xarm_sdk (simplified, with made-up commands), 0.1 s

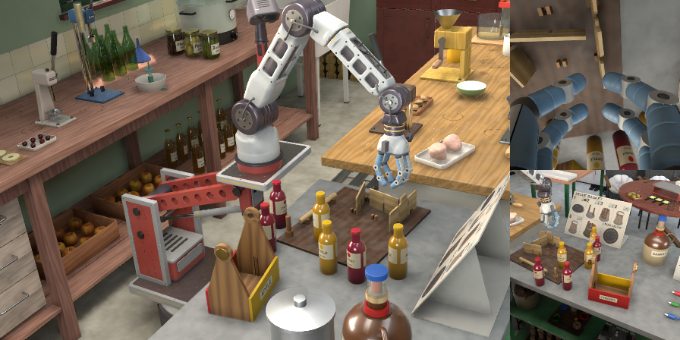R 836 -110 159, 3 -15 -99, 97 -25 7, 16, tips 18 -16 147, 18 16 147, -18 15 147, -18 -15 147. Base. Camera 1475 -1805 1110, -50 75 -44, 85 52 -8
arm.set_servo_cartesian([836.2, -109.8, 158.8, 176.0, 7.7, 75.2])
arm.set_gripper_position(105)
arm.move_thumb(18.4, -16.0, 146.5)
arm.move_index(18.4, 15.6, 146.8)
arm.move_middle(-18.4, 15.4, 146.6)
arm.move_ring(-18.4, -15.4, 146.6)
base.move(0.0, 0.0, 0.0)

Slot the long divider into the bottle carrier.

arm.set_servo_cartesian([847.6, -108.4, 142.2, 177.6, 7.7, 78.9])
arm.set_gripper_position(107)
arm.move_thumb(18.4, -16.1, 146.5)
arm.move_index(18.4, 15.7, 146.5)
arm.move_middle(-18.4, 15.6, 146.4)
arm.move_ring(-18.4, -15.6, 146.4)
base.move(0.0, -0.1, 0.0)
